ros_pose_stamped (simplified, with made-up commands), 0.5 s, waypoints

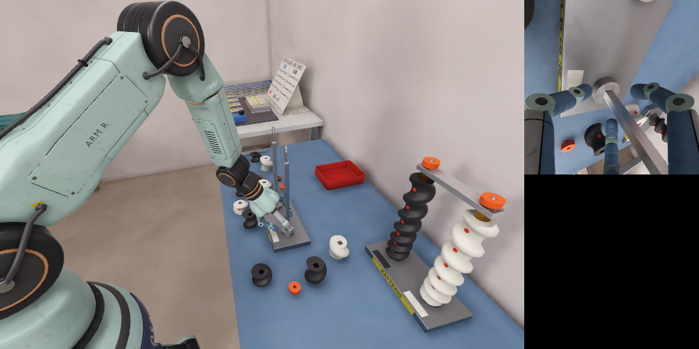R 492 91 61, 45 -31 -84, 69 -48 54, 55, tips 0 -36 147, 31 18 146, -31 18 146. Base. Camera 174 -351 619, 41 72 -56, 84 -53 -7
pose: {position: {x: 0.4915, y: 0.0913, z: 0.0607}, orientation: {x: 0.848, y: 0.447, z: 0.133, w: 0.250}}
gripper: {position: 0.0551}
thumb: {thumb_x: 0.0000, thumb_y: -0.0359, thumb_z: 0.1467}
index: {index_x: 0.0307, index_y: 0.0176, index_z: 0.1463}
middle: {middle_x: -0.0307, middle_y: 0.0178, middle_z: 0.1461}
base: {forward: 0.0000, left: 0.0000, turn_left: 0.000}

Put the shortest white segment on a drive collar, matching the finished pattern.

pose: {position: {x: 0.4546, y: 0.1174, z: 0.1274}, orientation: {x: 0.850, y: 0.445, z: 0.132, w: 0.248}}
gripper: {position: 0.0624}
thumb: {thumb_x: 0.0000, thumb_y: -0.0419, thumb_z: 0.1467}
index: {index_x: 0.0367, index_y: 0.0206, index_z: 0.1463}
middle: {middle_x: -0.0367, middle_y: 0.0208, middle_z: 0.1461}
base: {forward: 0.0003, left: -0.0006, turn_left: 0.000}
